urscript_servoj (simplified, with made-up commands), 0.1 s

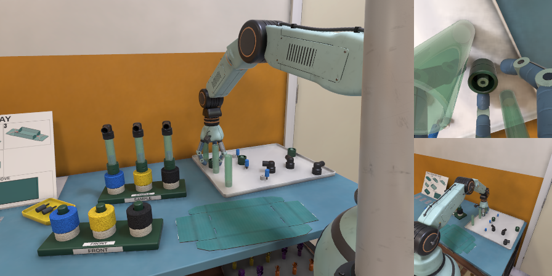R joints 6 64 57 1 54 -22, 649 -70 31, 0 0 -100, 96 27 0, 48, tips 0 -32 147, 28 16 147, -27 16 147. Torso joints 307. Base. Camera -154 449 406, 82 -50 -28, -53 -85 -3
servoj([0.1046, 1.1103, 0.9875, 0.0103, 0.9479, -0.3812])
rq_move(169)
set_thumb([0.000, -0.032, 0.147])
set_index([0.028, 0.016, 0.147])
set_middle([-0.027, 0.016, 0.147])
set_torso([0.307])
set_base([0.000, 0.000, 0.0000])

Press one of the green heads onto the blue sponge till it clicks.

rq_move(187)
set_thumb([0.000, -0.027, 0.147])
set_index([0.024, 0.013, 0.147])
set_middle([-0.022, 0.013, 0.147])
